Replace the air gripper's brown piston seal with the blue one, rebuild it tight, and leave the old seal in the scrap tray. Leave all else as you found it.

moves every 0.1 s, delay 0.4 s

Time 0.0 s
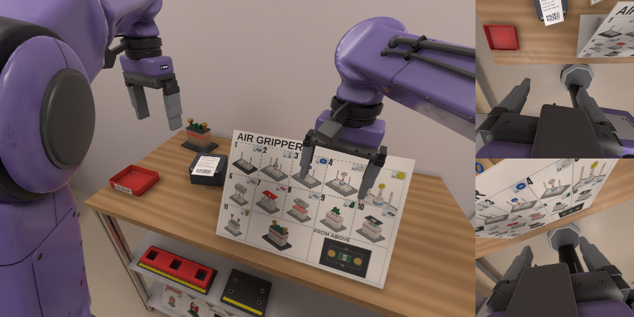C533 R545567326500600500585500447094e558525244 L458549356500600500585500447094e466510274 E532533

hold
R500498500 L500498500
R500494500e500494500 L500494500e500494500
R500487500e500487500 L500487500e500487500
R500479500e500479500 L500479500e500479500
R500472499e500474500 L500472499e499474500
R500467499e500472501 L500467499e499472501
R500466500e499472501 L500466500e499471501
R500467500e500472501 L500467500e499471501
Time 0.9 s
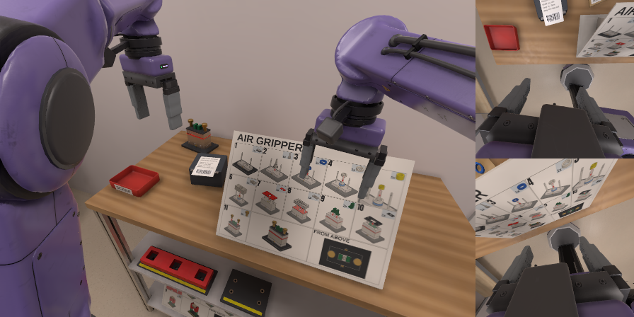C533 R545567326500600500585500447094e558525244 L458549356500600500585500447094e466510274 E532534

R500470500e500472501 L500469500e499471500
R500472500e500471500 L500472500e500471500
R500472500e500471500 L500472500e500471500
R500471500e500471500 L500472500e500471500
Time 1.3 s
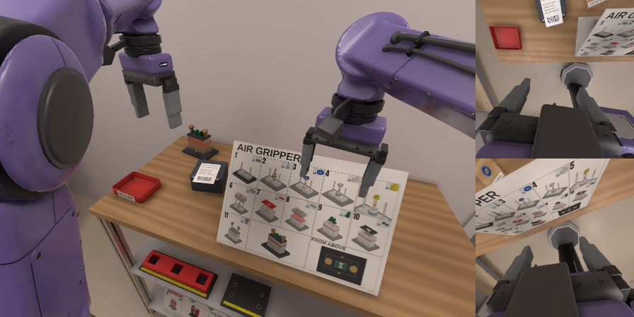C533 R545566326500600500585500447094e558525244 L458548356500600500585500447094e466510275 E532533

R500471500e500471500 L500471500e500471500
R500471500e500471500 L500471500e500471500
R500471500e500471500 L500471500e500471500
R500471500e500471500 L500471499e500471500
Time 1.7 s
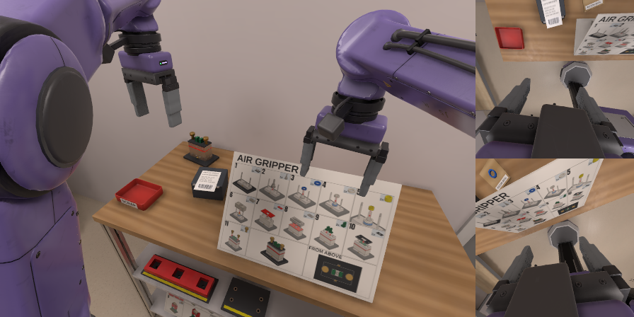C533 R545565326500600500585500447094e558525244 L458547356500600500585500447094e466510275 E532533

R500472499e500471500 L500471499e500471499
R500472499e500471500 L500471499e500471500
R500473499e500471499 L500473500e501471500
R500476500e501470499 L501476500e502471499
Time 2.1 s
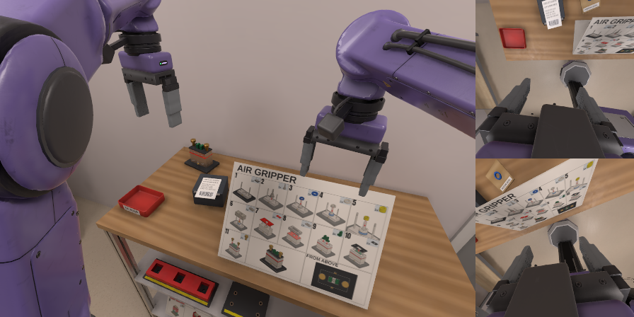C533 R545565326500600500585500447094e558525244 L458547357500600500585500447094e466510275 E532533

R500482500e501475499 L501483500e502476499
Re501484499 L500490500
R501495500 L500495500
hold
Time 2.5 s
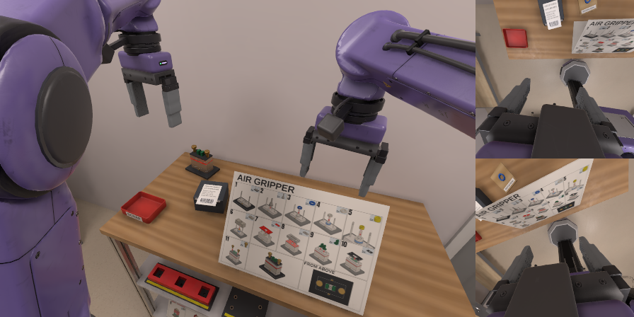C533 R545565326500600500585500447094e558525244 L457547356500600500585500447094e466510275 E532533

hold
R500499500
hold
hold
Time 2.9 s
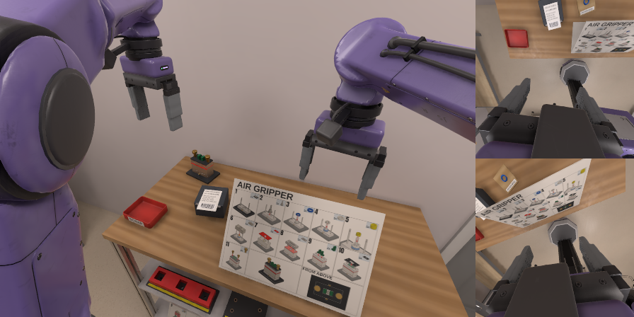C533 R545567326500600500585500447094e558525244 L458549356500600500585500447094e466510275 E532533

hold
Re507501501
Re513503503
Re519505504
Re520507505
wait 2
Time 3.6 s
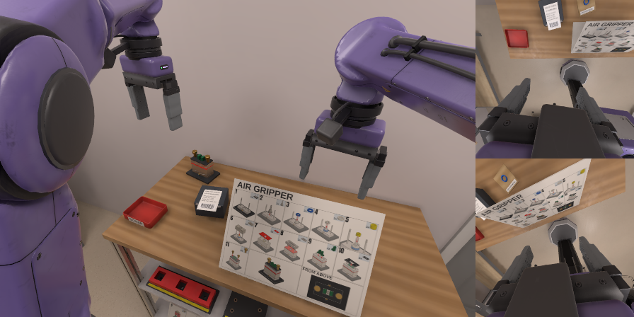C533 R545567326500600500585500447094e558525244 L458549356500600500585500447094e466510274 E532533

hold
hold
hold
hold
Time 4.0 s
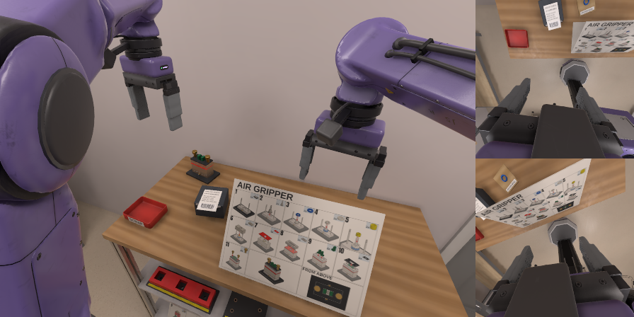C533 R545567326500600500585500447094e564527245 L458549356500600500585500447094e466510274 E532533

hold
B500500501
B500500505
B500500511
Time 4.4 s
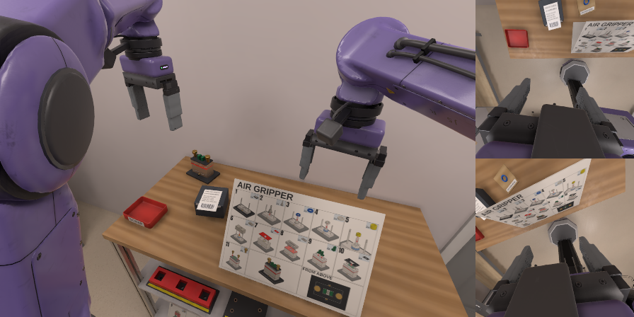C533 R545567326500600500585500447094e564527245 L458549356500600500585500447094e466510274 E532533

B500500518
B500500523
B500500529
R499500500 L499500500 B500500534
R499500500 L499500499 B500500539
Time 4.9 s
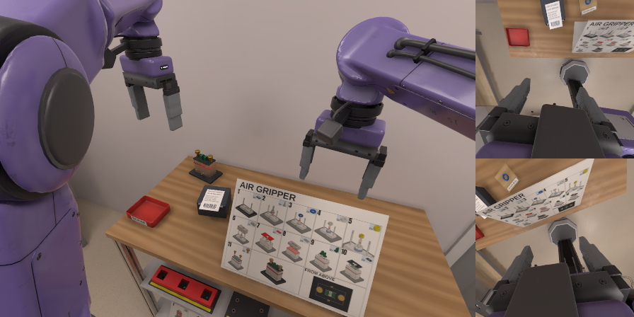C533 R545567326500600500585500447094e564527245 L458549356500600500585500447094e466510275 E532533

B500500544
B500500550
B500500555
B500500559
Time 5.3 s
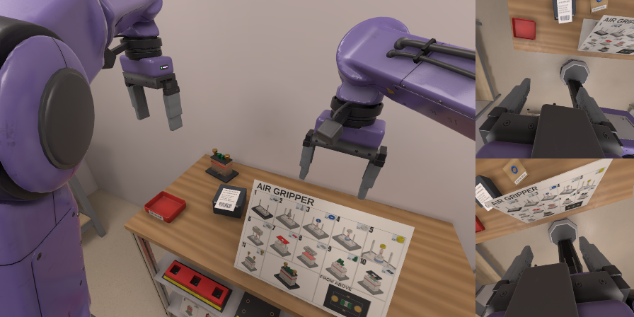C533 R545567326500600500585500447094e565527244 L458549356500600500585500447094e467510275 E532533

R499499500 L499500500 B500500563
B500500567
B500500570
R499500500 L499499499 B500500574
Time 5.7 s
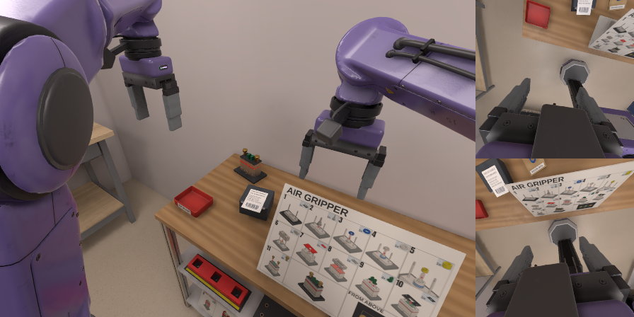C533 R545567326500600500585500447094e565527244 L457549356500600500585500447094e467510275 E532533

B500500577
L499499499 B500500580
B500500582
B500500584
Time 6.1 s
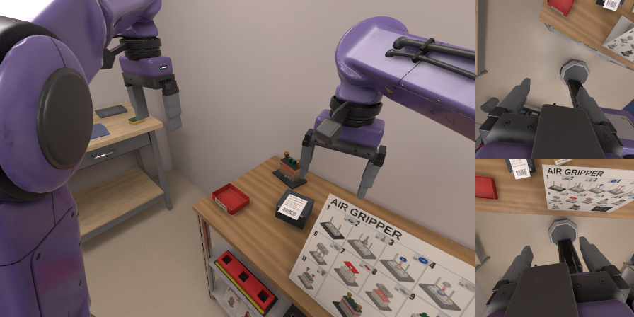C533 R545567326500600500585500447094e565527243 L457549356500600500585500447094e468510275 E532533

B500500586
B500500587
B500500588
B500500588
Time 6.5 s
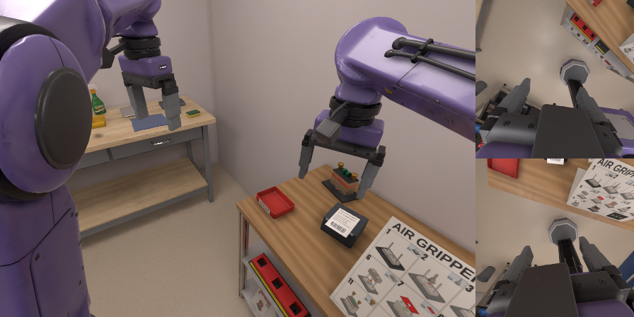C533 R545567326500600500585500447094e565527243 L457549356500600500585500447094e468510275 E532533

B500500589
B500500588
B500500587
B500500586
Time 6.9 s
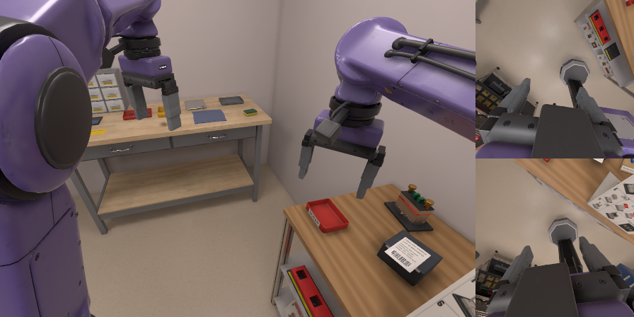C533 R545567326500600500585500447094e565527243 L457549356500600500585500447094e468510275 E532533

L500500499 B500500585
B500500583
B500500580
B500500577
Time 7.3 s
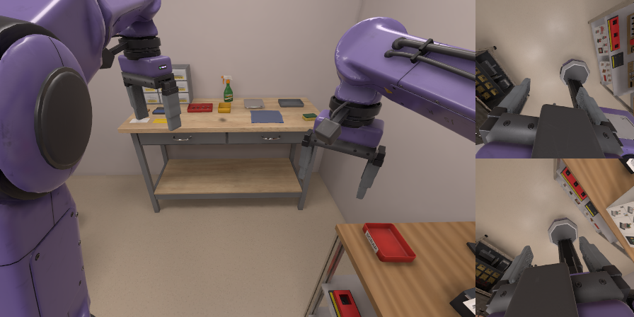C533 R545567326500600500585500447094e565527243 L457549356500600500585500447094e468510275 E532533

B500500574
B500500571
B500500568
B500500563
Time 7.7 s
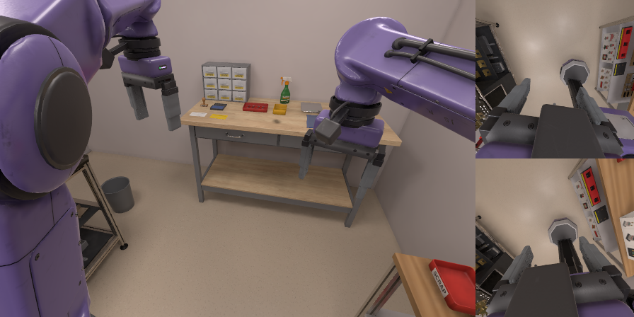C533 R545567326500600500585500447094e565527243 L457549356500600500585500447094e468510275 E532533

B500500559
L501499500 B500500554
R501500499 B500500550
B500500545
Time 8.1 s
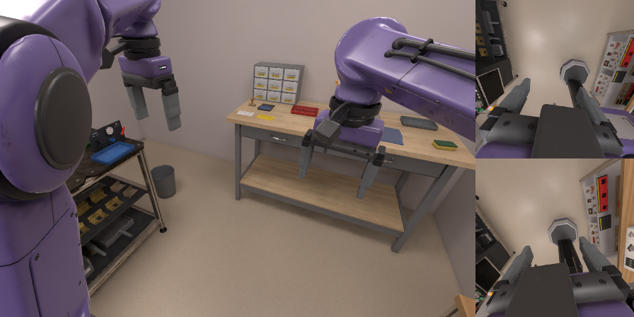C533 R545567326500600500585500447094e565527244 L457549356500600500585500447094e467510275 E532533

L501500500 B500500540
B500500534
B500500528
R501500499 B500500523
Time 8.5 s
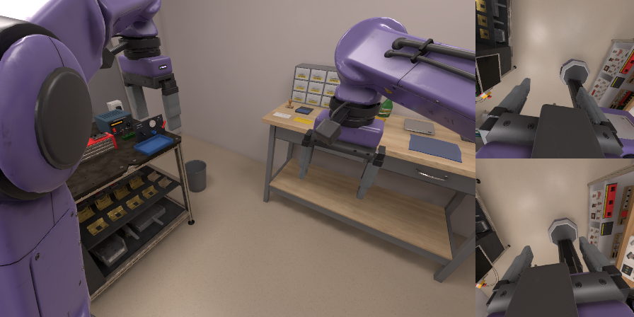C533 R545567326500600500585500447094e565527244 L457549356500600500585500447094e467510275 E532533

L502500499 B500500517
R502500499 B500500511
L502500500 B500500505
B503500499
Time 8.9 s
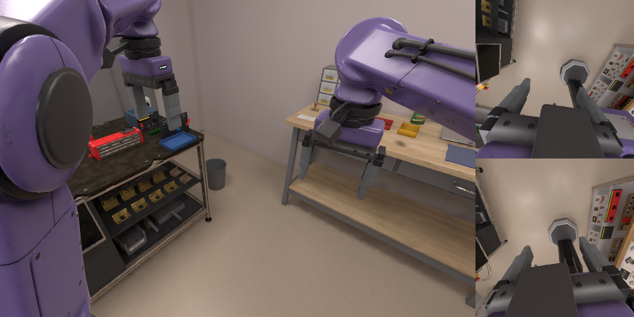C533 R545567326500600500585500447094e565527245 L457549356500600500585500447094e467510275 E532533

B510500490
B519500479
L504501503 B528499469
R505502504 B537499460
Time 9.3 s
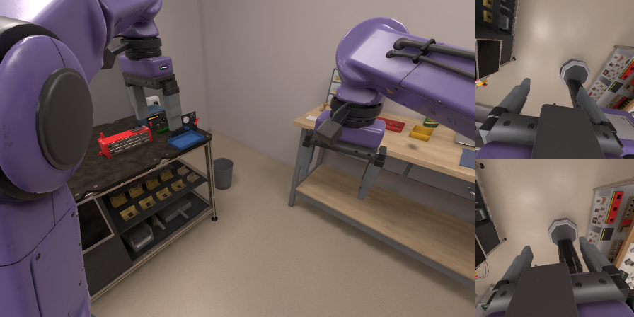C533 R545567326500600500585500447094e565527245 L458549356500600500585500447094e466510274 E532533

B545498452
R504501501 L504500502 B552497445
B558497439
B563496435
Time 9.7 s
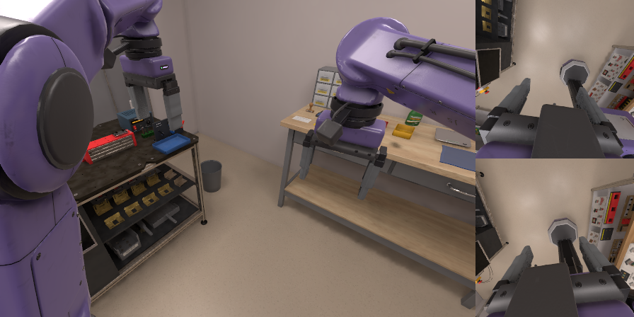C533 R545567326500600500585500447094e564527245 L458549357501600500585500447094e465510273 E532533

B567496430
B570495427
R503500500 L503500500 B572495426
B572495426
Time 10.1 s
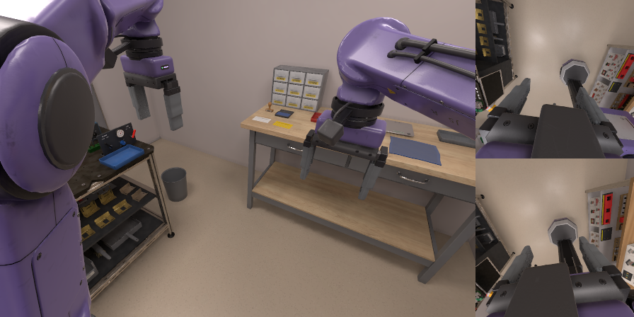C533 R546567326500600500585500447094e563527244 L458549357500600500585500447094e464510271 E532533

B570495428
B568495429
B565496433
B560496439
